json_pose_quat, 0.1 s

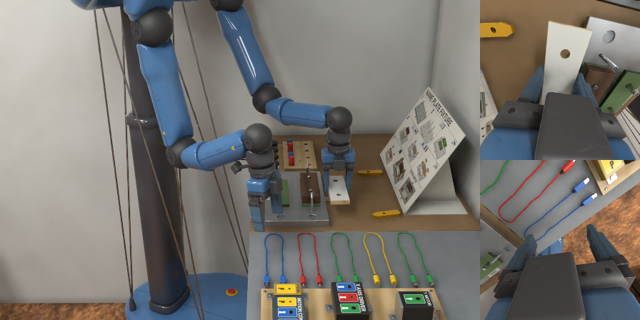R 475 -330 138, 13 -4 -99, -4 -100 3, 94. L 553 4 81, 1 0 -100, -91 -42 -1, 55. Base. Camera 1046 -1546 964, -42 79 -44, 89 46 -3
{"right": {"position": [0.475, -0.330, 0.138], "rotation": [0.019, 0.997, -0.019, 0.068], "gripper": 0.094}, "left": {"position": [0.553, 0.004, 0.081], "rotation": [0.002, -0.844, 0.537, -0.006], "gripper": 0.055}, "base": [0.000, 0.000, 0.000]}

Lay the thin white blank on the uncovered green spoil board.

{"right": {"position": [0.475, -0.330, 0.139]}, "left": {"position": [0.506, 0.000, 0.105], "rotation": [0.001, -0.844, 0.537, -0.002], "gripper": 0.043}}
